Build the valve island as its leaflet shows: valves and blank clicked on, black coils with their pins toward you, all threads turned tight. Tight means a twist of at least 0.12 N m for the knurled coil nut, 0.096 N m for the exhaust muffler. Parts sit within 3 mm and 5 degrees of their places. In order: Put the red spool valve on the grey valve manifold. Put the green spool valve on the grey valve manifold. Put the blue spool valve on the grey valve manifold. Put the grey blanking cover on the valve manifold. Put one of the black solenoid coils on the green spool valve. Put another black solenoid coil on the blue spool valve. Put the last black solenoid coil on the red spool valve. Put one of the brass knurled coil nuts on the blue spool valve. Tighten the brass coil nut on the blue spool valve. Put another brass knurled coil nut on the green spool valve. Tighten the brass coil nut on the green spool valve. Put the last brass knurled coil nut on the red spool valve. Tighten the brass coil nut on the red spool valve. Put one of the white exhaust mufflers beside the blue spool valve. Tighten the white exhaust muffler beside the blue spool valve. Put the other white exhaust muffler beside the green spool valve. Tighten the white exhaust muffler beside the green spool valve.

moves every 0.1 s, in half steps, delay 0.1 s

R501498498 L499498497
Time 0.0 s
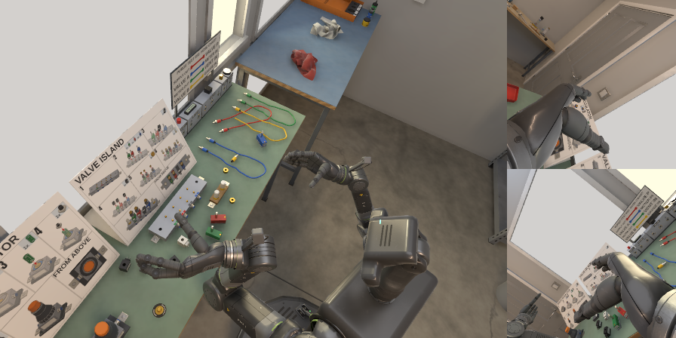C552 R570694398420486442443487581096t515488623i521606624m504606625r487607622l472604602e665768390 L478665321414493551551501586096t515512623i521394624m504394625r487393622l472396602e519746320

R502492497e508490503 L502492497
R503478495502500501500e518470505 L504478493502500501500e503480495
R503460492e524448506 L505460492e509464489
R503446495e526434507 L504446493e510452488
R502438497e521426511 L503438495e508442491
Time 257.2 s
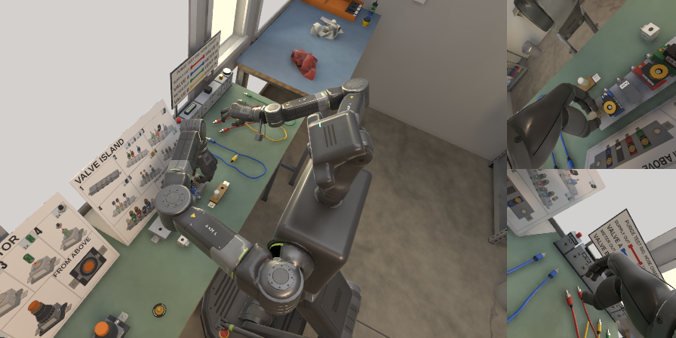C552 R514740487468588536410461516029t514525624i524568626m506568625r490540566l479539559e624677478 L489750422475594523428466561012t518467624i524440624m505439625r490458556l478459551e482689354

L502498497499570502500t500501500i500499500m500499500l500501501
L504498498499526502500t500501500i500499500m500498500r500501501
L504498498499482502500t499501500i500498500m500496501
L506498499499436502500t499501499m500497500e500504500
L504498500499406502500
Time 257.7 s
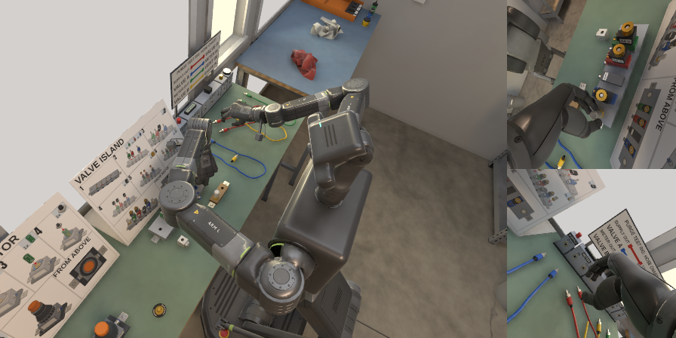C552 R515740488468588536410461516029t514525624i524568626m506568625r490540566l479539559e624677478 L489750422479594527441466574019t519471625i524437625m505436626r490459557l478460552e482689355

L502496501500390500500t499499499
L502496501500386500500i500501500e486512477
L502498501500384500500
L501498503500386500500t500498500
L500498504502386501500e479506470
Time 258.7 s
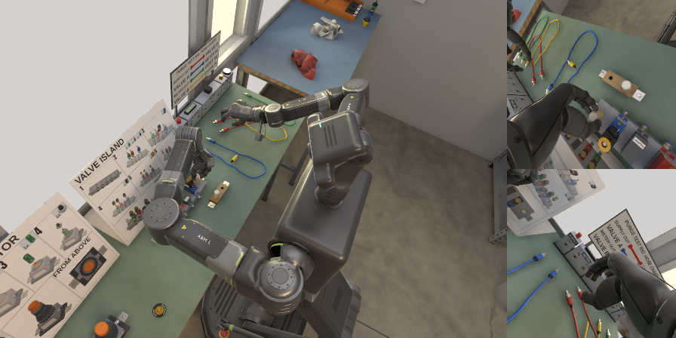C552 R514740487468588536410460516029t514525624i524568626m506568625r490540566l479539559e624677478 L489750423480594472446465423018t518470624i524438625m505435625r490459557l478460552e474691342

L496498500502386501500
L494496498502386501500
L494498498502386501500
L493498496500386500500t500499500e501494506
L496498495500386500500t501500500e506496513
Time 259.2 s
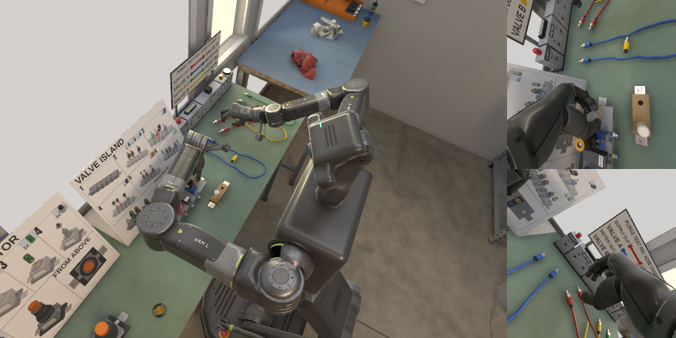C552 R515740487468588536410461516029t514525624i524568626m506568625r490540566l479539559e624677478 L489750422512594468534466412017t518469624i524438625m505435625r490459557l478460552e472691339

L496498495500388500500t500501500
L497498493500404500500
L499498494500428500500i499500499
L499498494500460500500
L499498497500484500500
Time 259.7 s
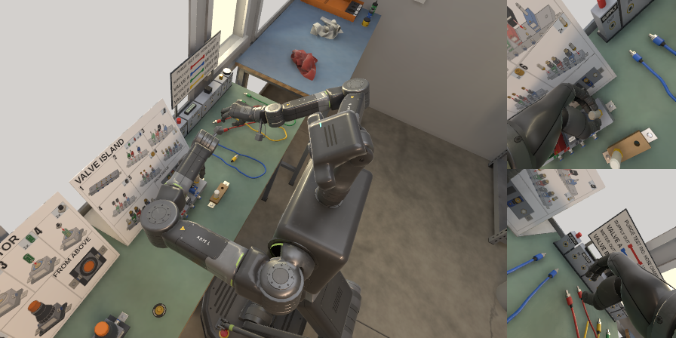C552 R515740487468588536410461516029t514525624i524568626m506568625r490540566l479539559e624677478 L489750422532594487587466465018t518469624i524438624m505435625r490459557l478460552e474692342

L499498497
hold
Li500501500
L501498498500504500500t497498501i500496501m501505500r500501509l501501507
L501498498500510500500
L501498498502520501500t497497501m501502500e497490498
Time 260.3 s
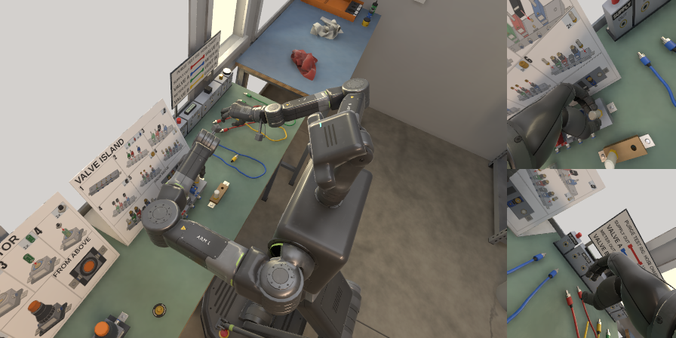C552 R515740487468588536410461516029t514525624i524568626m506568625r490540566l479539559e624677478 L488750422532594487587466465018t517469624i523436625m506437626r490460562l478461556e474692342

L504498498502536501500t499499499
L504498500500558500500t500492497i500504499m500505498r500499499
L506498502499584497500t501484494i499508498m500509496r500500497l500500497
L507498504501602498500t502480493i499510498m499511495
L508498503501610498500i499507498r500500497l501500497e495494492
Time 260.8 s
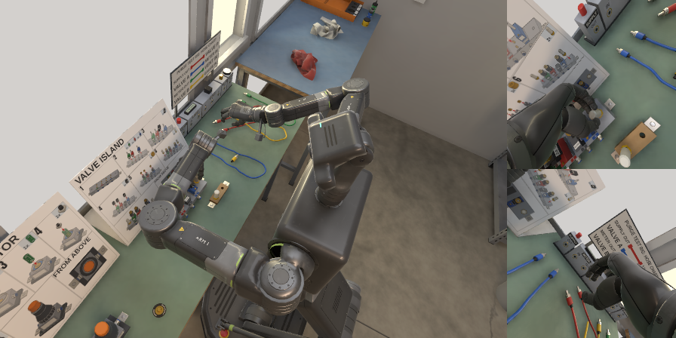C552 R514740487468588536410461516029t514525624i524568626m506568625r490540566l479539559e624677478 L488750422522594473561466428014t516467624i523437624m506437626r490460564l479461558e473691340

L511496502501612498500r500500497l501499498
L510496499501612498500t501484495i499504499m500509497l501499498
L510498499501612498500t501482494i499505499m501510496r500500497l500500498
L511498498501612498500t501481493m501511496l500500498
L512498496500612500500r500499497l500500498
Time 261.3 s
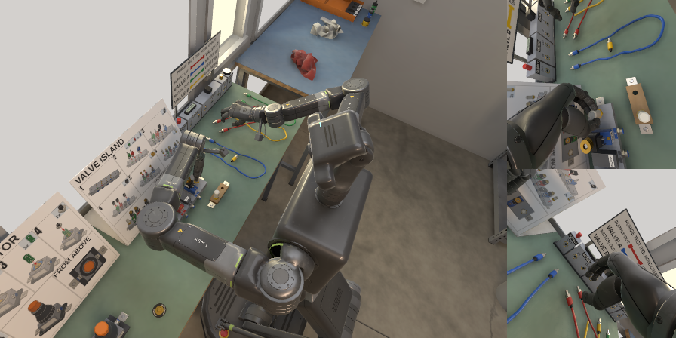C552 R514740487468588536409461516029t514525624i524568626m506568625r490540566l479539559e624677478 L488750422491594467476466409014t516467624i523438624m506438625r490460560l479460554e473691341

L510498495500612500500l500499498e515500529
L512498493498612499500e519498534
L510498492498612499500m500510495r500499498l500499499e522498536
L508498491498612499500e524498537
L507496490498612499500e524494537
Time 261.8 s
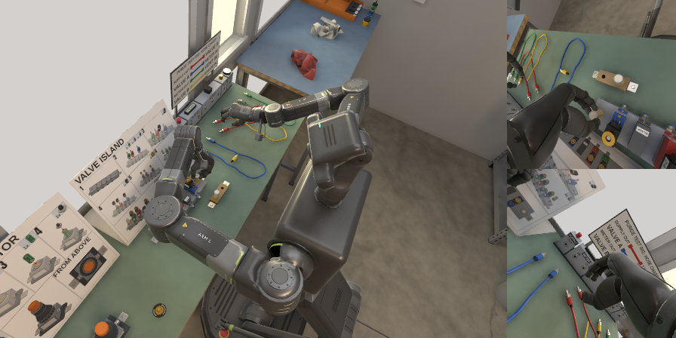C552 R514740487468588536410460516029t514525624i524568626m506568625r490540566l479539559e624677478 L489750423468594489412466467014t516467624i523438625m506438625r490459557l478459552e477691347

L507496490497612501500t500480492r499498499l500499499e525492535
L505498489497612501500e524488532
L502498489497614501500e521484530
L502496489497612501500
L501496491499602502500t499490497i500502499m500505498
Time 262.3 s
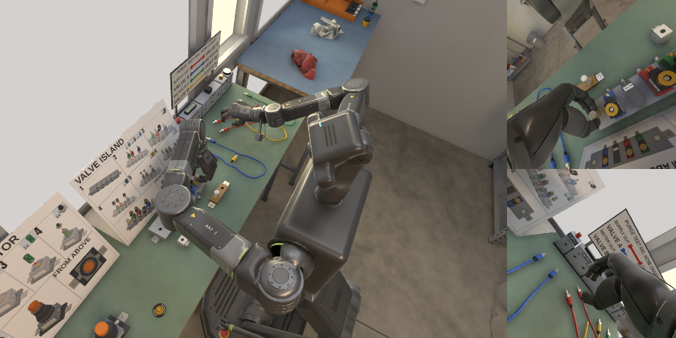C552 R514740487468588536409461516029t514525624i524568626m506568625r490540566l479539559e624677478 L489751422473594520423466554014t517467624i523438625m506439625r490457556l478458551e482689354

L500496493499584502500t499500500i500501500m500500501
L502496494499548502500t499501500i500499500m500499500
L503498495499504502500t499502500i500499500m500498500
L504498498499458502500i500498500m500497500
L503498499500420500500m500498500e498508499
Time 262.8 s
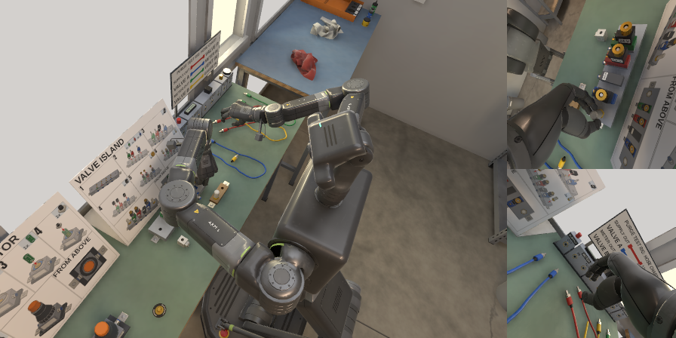C552 R515740487468588536410460516029t514525624i524568626m506568625r490540566l479539559e624677478 L489750422481594528447466578019t517471624i523436625m506437625r490457556l478458551e482688355

L503498499500396500500
L502498501500386500500i500502500
L503498502500386500500e485510479
L501498503500384500500t501498499
L501496503500386500500
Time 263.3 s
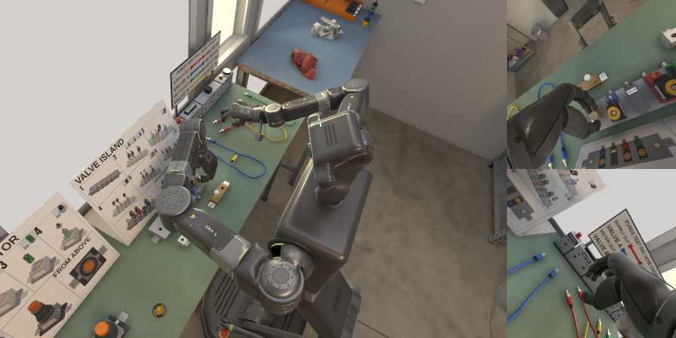C552 R514740487468588536409461516029t514525624i524568626m506568625r490540566l479539559e624677478 L489750422466594501406466503019t516471624i523437625m506436625r490457556l478458551e479691350

L499498502500384500500t501497499
L499498502502386501500e478500467
L498498503502386501500t502497500
L496496502503386499500
L494498501501386498500e485492476
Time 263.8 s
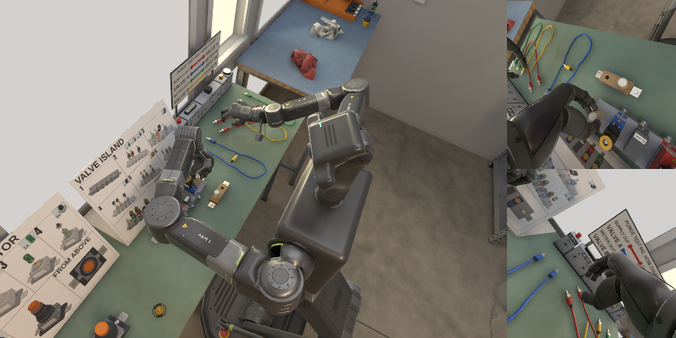C552 R514740487468588536410460516029t514525624i524568626m506568625r490540566l479539559e624677478 L489750423478594474439465429018t517470624i523438625m506436625r490457556l478458551e474692342

L496498500500386500500
L496498500500386500500
L497498498502386501500
L493498496502386501500t500499500
L493498496500386500500t499500500e503496509
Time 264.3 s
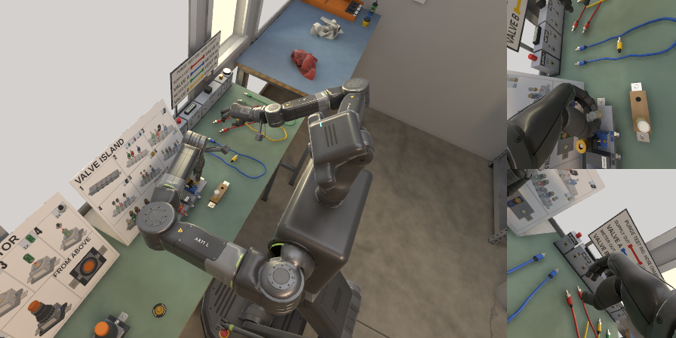C552 R515740487468588536410461516029t514525624i524568626m506568625r490540566l479539559e624677478 L489750422512594469534466412017t518469624i523438625m506435625r490457556l478458551e472690339

L494498494500384500500t499501500e508498517
L497498493500396500500e510500521
L499498494500416500500i499500500
L500498496500444500500
L500498496500472500500
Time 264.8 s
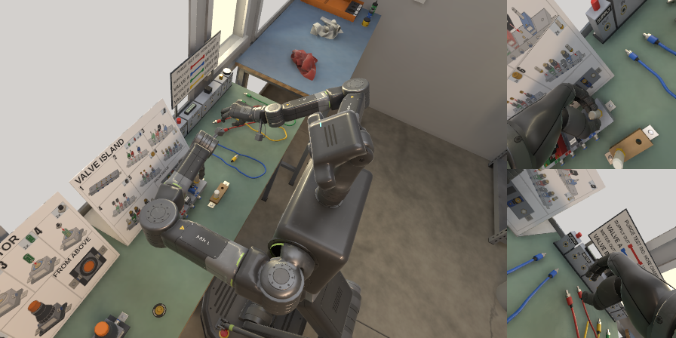C552 R515740487468588536410461516029t514525624i524568626m506568625r490540566l479539559e624677478 L489750422531594486585466460018t517470624i523437625m506435625r490457556l478458551e474691342

hold
Li500501499
hold
Lt498499500i501499500r500503510l501503509
L501498498500506500500t498496500i501497501
L501498498498514499500
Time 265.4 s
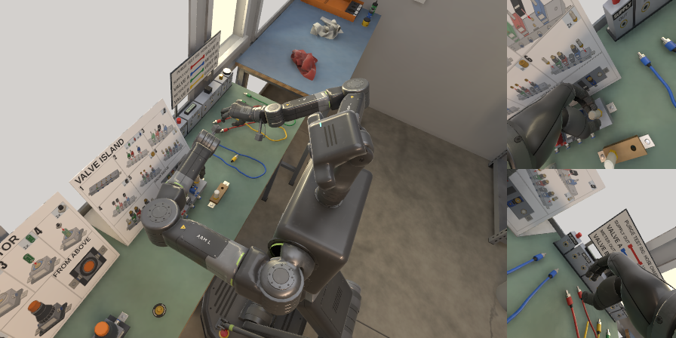C552 R514740487468588536410461516029t514525624i524568626m506568625r490540566l479539559e624677478 L489750422532594488588466466018t516469624i523436625m506435626r490459561l479460555e474691342

L500498500498530499500r500500503
L500498500500546500500i500501500m500503499
L502498501502572501500t501492497i499505499m500506498r500500498l500500498
L504498500500596500500t501484495i499508498m500509497r500500497e492490487
L506498502500608500500t501482494i499508498m500509497l501500497
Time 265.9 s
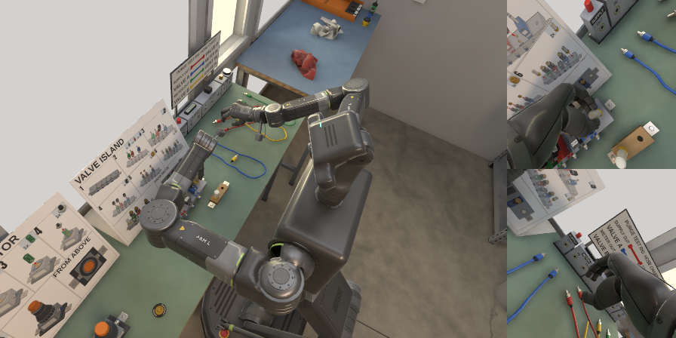C552 R515740487468588536410461516029t514525624i524568626m506568625r490540566l479539559e624677478 L489750422524594476567466434015t516467624i523437625m506436625r490460565l478461559e473690340

L508498503500610500500t500486495i499506498m500508497r500500497l501499497
L509498501501612498500t500487496i499504499r500500497
L510498499501612498500l500500498
L508496498501612498500t500484495i499505499m500508497r500499497l500500498e507502512
L509498497501612498500t500482493i499506498m500509496l500500498
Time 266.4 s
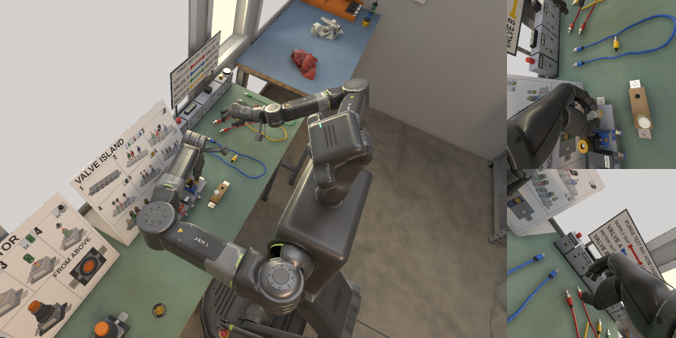C552 R514740487468588536409461516029t514525624i524568626m506568625r490540566l479539559e624677478 L489751422494594466485465407014t516466624i523438625m506437625r490460561l479460555e473691340

L509498497500612500500t500480492i499507498m500510496r500499497l500499498
L509498494500612500500l500499498
L509496494500612500500i499506498r500499498l500499498
L507496493498612499500e522494536
L507496493498612499500e524490537
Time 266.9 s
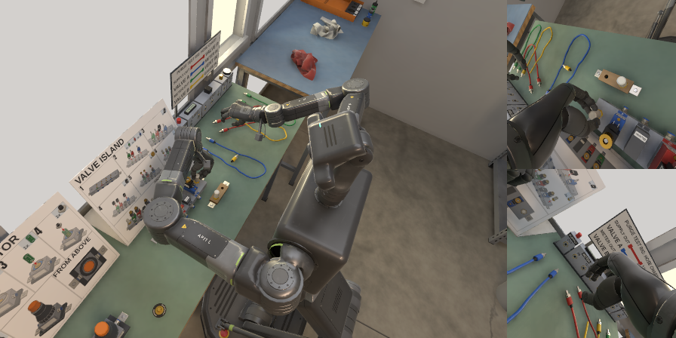C552 R514740487468588536410461516029t514525624i524568626m506568625r490540566l479539559e624677478 L489751422469594486415466459013t516467624i523439625m506437625r490458557l478459552e477692346

L505496492500614500500r500499499e523490539
L505496492499614502500e523490534
L504496491499612502500e521488530
L503496492497612501500e520486527
L501496491497610501500t499484495i500504499m500507497e516486523
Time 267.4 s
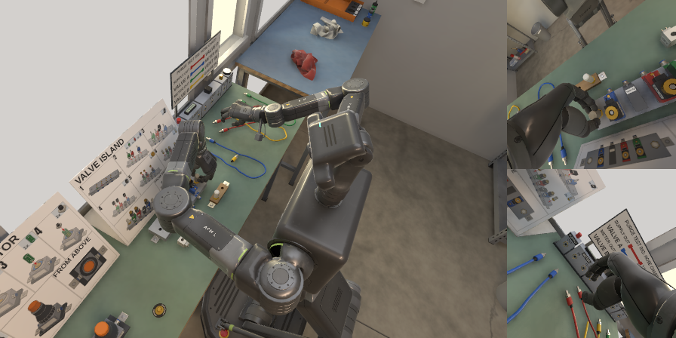C552 R514740487468588536410461516029t514525624i524568626m506568625r490540566l479539559e624677478 L489751422472594520423466553013t516467624i523439625m506437625r490457556l478459551e481689353

L503496492499594502500t499495498i500501499m500502499e509486515
L502496494499568502500t500501500i500499500m500499500
L503496495499526502500t500501500m500498500
L505496496499482502500t499501500i500498500m500497500
L506498499499438502500
